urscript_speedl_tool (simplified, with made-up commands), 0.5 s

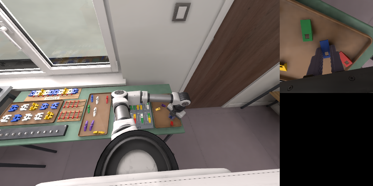R 233 701 310, -8 100 -5, 65 1 -76, 16. Base. Camera 720, 0 79 61, 100 0 0

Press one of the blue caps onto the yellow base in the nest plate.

speedl(in_tool([-0.009, -0.008, -0.049, 0.01, 0.01, -0.04]), a=5)
rq_move(255)
set_base([0.000, 0.000, 0.000])
